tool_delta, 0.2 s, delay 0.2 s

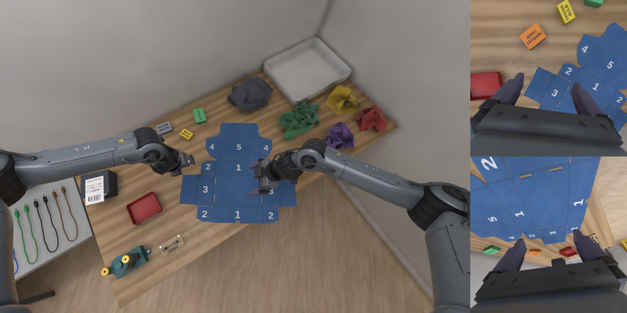R 68 765 200, -47 88 1, -2 0 -100, 94. L -217 759 261, -4 96 26, 96 -4 29, 94. Base. Head 0 69. Camera 943, 0 93 36, 100 0 0

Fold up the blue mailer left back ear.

R500500500 L533542514500470535500 B500500500
